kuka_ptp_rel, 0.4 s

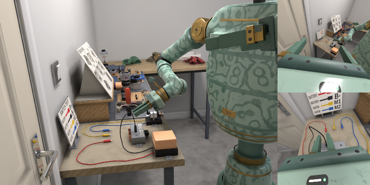R joints 14 63 -63 138 4 -102 -51, 370 -303 129, 84 -27 -47, -32 -95 -2, 18. L joints 48 62 -16 104 -71 82 -77, 444 245 473, 21 -95 -22, -97 -18 -13, 110. Torso joints 434. Base. Camera 801 548 533, -44 -84 -31, -88 48 -5

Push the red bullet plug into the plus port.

R: PTP_REL {A1 13.89, A2 2.72, A3 11.26, A4 -2.46, A5 38.77, A6 2.58, A7 -14.25}
R: GRIP(23.9)
L: PTP_REL {A1 -0.03, A2 0.03, A3 0.03, A4 0.05, A5 0.02, A6 -0.03, A7 0.03}
